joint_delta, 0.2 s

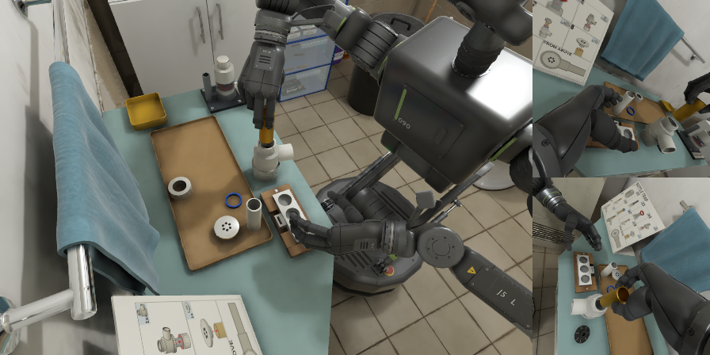R joints 144 62 -98 121 106 -68 21, 446 -175 970, 1 0 -100, 75 66 1, 25, tips 15 27 125, 24 67 125, 6 67 126, -11 43 56, -22 42 51. L joints 81 58 -77 137 25 -32 132, 456 13 875, 0 -94 -34, -100 0 0, 85, tips 15 3 124, 21 -96 126, 4 -97 126, -13 -97 122, -28 -97 106. Torso joints 123. Base. Camera 714 182 1392, -35 -45 -82, -82 57 4

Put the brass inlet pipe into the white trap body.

R493506499510495503502485t501518495i499492498m500491497r500500500l500500500 Lt500501500i500499500m500500500r500500500l500500500 B500500500
